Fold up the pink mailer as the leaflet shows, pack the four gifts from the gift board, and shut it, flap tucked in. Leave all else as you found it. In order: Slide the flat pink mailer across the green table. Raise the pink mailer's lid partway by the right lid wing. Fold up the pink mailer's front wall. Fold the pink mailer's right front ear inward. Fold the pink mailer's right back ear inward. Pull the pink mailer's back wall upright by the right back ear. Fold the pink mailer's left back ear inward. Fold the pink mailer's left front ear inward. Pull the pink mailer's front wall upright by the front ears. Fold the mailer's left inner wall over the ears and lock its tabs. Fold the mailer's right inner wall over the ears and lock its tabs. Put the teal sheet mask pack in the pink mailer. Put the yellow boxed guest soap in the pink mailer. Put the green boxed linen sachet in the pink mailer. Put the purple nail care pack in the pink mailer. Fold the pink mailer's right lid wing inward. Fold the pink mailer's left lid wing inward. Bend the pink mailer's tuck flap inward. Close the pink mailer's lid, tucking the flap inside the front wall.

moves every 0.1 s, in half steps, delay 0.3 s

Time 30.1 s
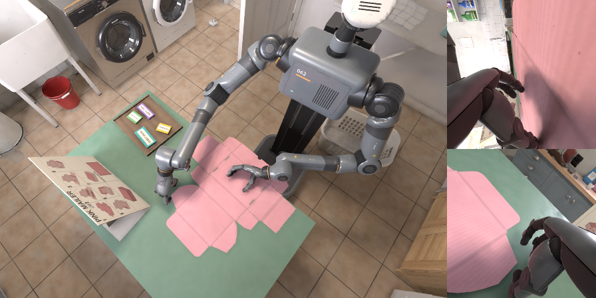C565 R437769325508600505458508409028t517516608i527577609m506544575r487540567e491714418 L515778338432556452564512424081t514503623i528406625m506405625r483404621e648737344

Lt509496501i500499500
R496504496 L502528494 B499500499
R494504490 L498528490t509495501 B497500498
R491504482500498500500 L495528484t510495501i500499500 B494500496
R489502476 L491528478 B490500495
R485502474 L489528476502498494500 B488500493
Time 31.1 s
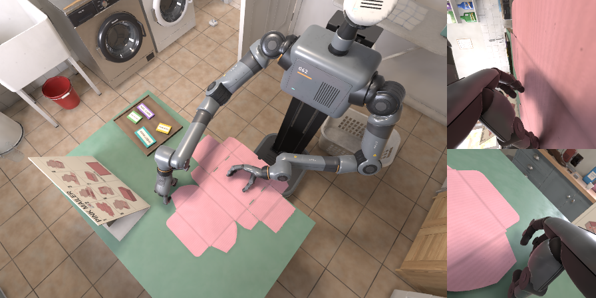C565 R436769326508600504458508410028t517516608i527577608m506544575r487540567e494710416 L514778339432556453563511423081t515504623i528407625m506405625r483404621e647735343

R495504476500498500500 L498528486t511490502i501493499 B494500496
R497504482 L500528492t510490502i501492499
R500506486500498500500 L502530494504498494500i501492499
R500504488 L504530496504498494500t510490501i501492499
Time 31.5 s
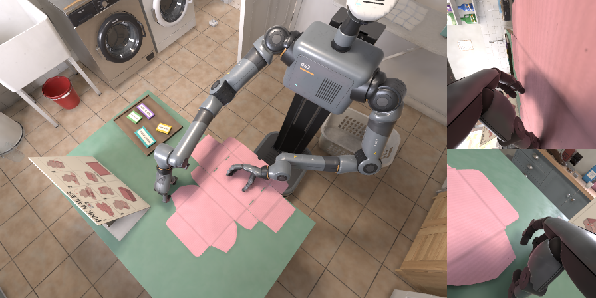C565 R436769327509600504458508410028t517516608i527577608m506544575r487540567e498705412 L514778339432556452563510423080t516504623i528409625m506405625r483404621e646735344

R500506492 L502530496
Li501493499
hold
R494504498 L500528500504500496500t510494501
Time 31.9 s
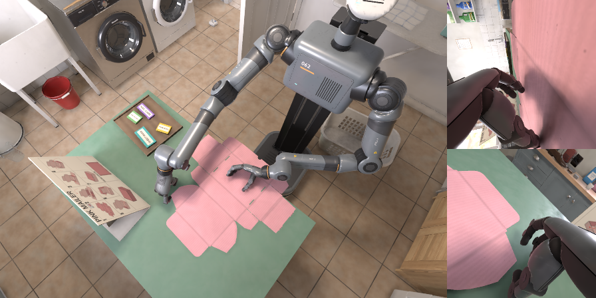C565 R437769325509600504458507409028t517516608i527577608m506544575r487540567e499705410 L515778338433556452564510423079t517500624i528405625m506405625r483404621e647735344

Lt510495501i500496499
Lt510496501
hold
L496500498500500500500t510497500i500497498
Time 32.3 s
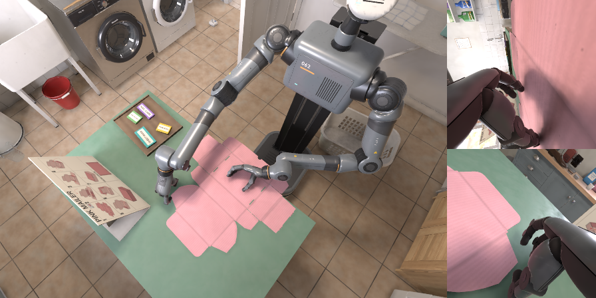C565 R437769325509600504459507409028t517516608i527577608m506544575r487540567e499705410 L515778338433556451564510424078t517499624i528403625m506405625r483404621e647735345

R488510502502504502500 L496488498
R482516507504508506500 L498474500t509498500i500501499
R488510506504508504500 L512464512t504499500i500503501
R498502502 L527456523502500500500t495503500i500504501
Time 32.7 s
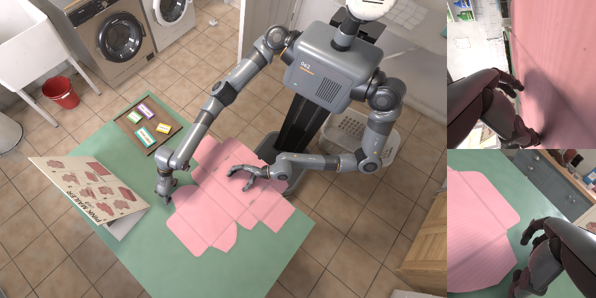C565 R436770325508600505457508410028t517516608i527577608m506544575r487540567e499705410 L514776338433556451564509424079t522498624i528401624m506405625r483404621e647735345

R502498500500500502500 L551464530502496492500t491504500
L569478532503492482500
L581492529505488476500t495502499
L585500527507486474500
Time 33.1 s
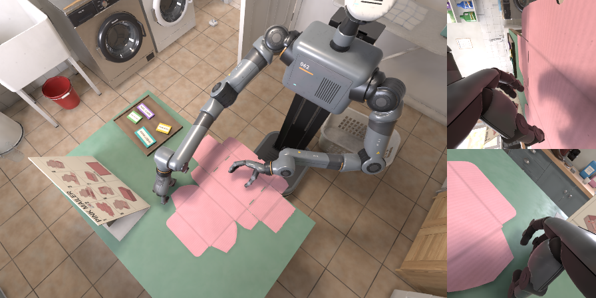C565 R434771326507600506454508412028t517516608i527577608m506544575r487540567e500704409 L520768342435558451565508424078t522499624i528405624m506405625r483404621e654734345

L587504525507486472500
L589506523505486472500e551492526
L585508521505486472500e547492528
L577512522505486474500e539492525
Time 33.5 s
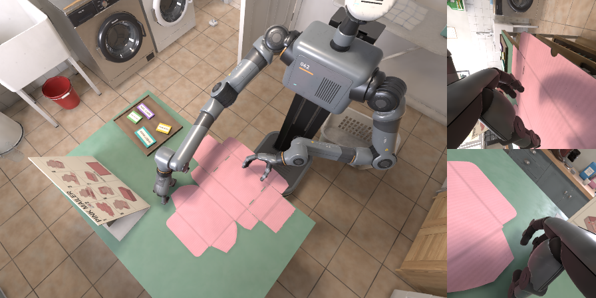C565 R434771325506600506454508411028t517516608i527577608m506544575r487540567e500704409 L541768348455573448573497432079t517501623i528405624m506405625r483404621e666733349

L552524514503490482500e527494517
L526536507e514500514
L508536502e504504512
L502530502502500498500e500504510
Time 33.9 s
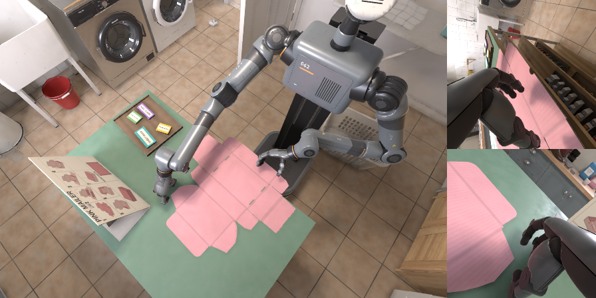C565 R434771325506600506454508411028t517516608i527577608m506544575r487540567e500704409 L555771352470580448577488437080t517501623i528405624m506405625r483404621e674731355

L500526500
L502526500
L500524500
R500500500 L498518498
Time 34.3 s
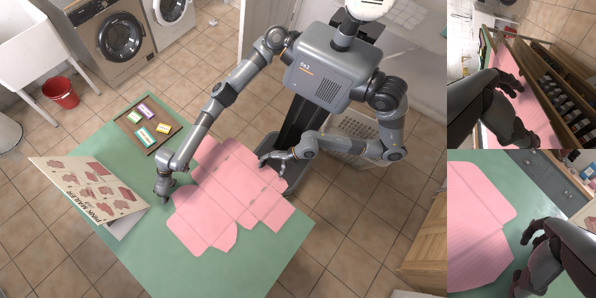C565 R434771325506600506454508411028t517516608i527577608m506544575r487540567e500704409 L556777352471581448577488438079t517501623i528406624m506405625r483404621e675731357

L500512498i500499501
hold
hold
hold
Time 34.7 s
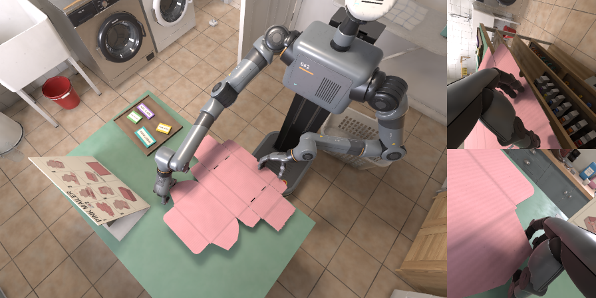C565 R434771325506600506454508411028t517516608i527577608m506544575r487540567e500704409 L556781352471581449577488438079t517501623i528405625m506405625r483404621e674732357

hold
hold
R502500500 Li500500499
R502498500
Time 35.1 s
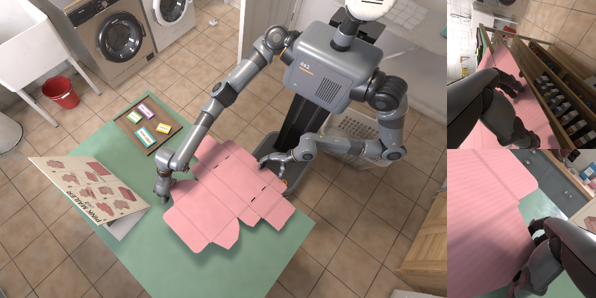C565 R434771326506600506454508411028t517516608i527577608m506544575r487540567e500704409 L556781352471581449577488437080t517501623i528405625m506405625r483404621e675732357

hold
hold
hold
R512504510
R523506519
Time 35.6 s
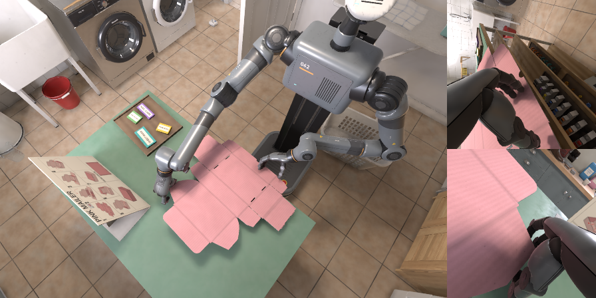C565 R434771326506600506454508411028t517516608i527577608m506544575r487540567e499705410 L556781352471581449577488437080t517501623i528405624m506405625r483404621e675732357

R527508527
R525506523 L500498500
R517506515 L500492500
L500482500
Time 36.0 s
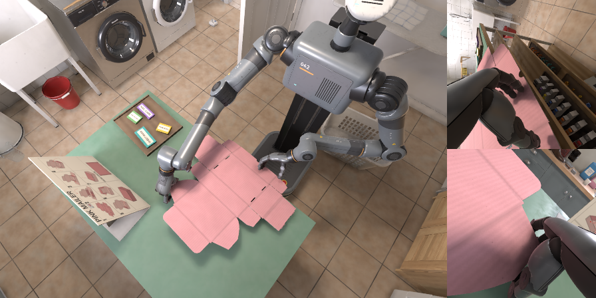C565 R438772329506600506454508411028t517516608i527577608m506544575r487540567e499711418 L556781352471581449577488437080t517501623i528405624m506405625r483404621e675732357

Ri500501501 L500476500
L500470500
L496460500498500502500
L488452498498502504500
